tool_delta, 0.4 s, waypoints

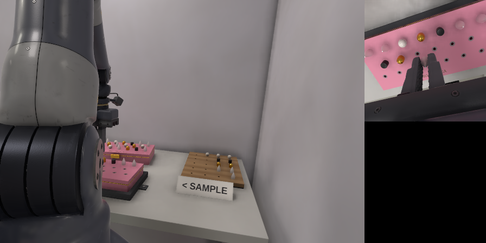R -239 211 582, 1 100 1, 99 -1 -17, 11. Base. Camera 1174, 1 19 98, 100 -6 0

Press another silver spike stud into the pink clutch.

R497483513501500500489 B501500500
